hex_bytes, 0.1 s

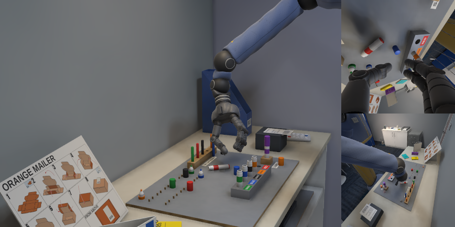R 207 495 1553, 8 76 -64, 84 -40 -37, 30, tips 0 -27 177, 15 25 178, -15 25 178. Base. Camera 603, -1 23 97, 100 3 0

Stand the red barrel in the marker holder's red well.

7FE7BF7EB8318C959ACE1800800800800800800800800800800800800
